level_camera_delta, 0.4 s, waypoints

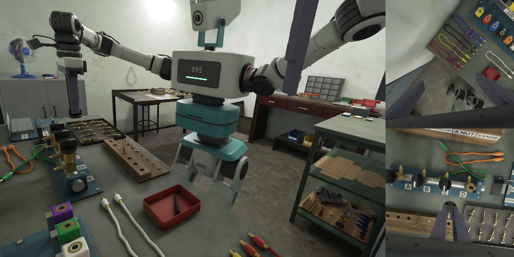R -386 181 653, -1 100 0, -66 -1 75, 13. L 207 20 279, 0 100 0, -100 0 0, 128. Base. Camera 1195, 2 32 95, 100 -8 0

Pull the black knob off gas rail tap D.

R589588447500500499487 L500500500
